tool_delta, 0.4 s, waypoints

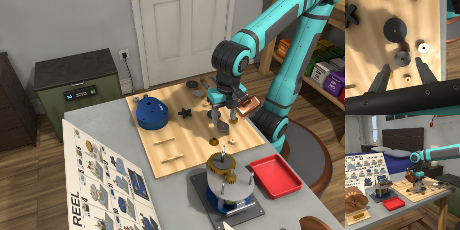R 145 601 651, 0 100 0, 94 0 34, 56. Camera 1510, -3 66 75, 100 4 0

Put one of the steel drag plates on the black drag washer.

R500500528501500500510
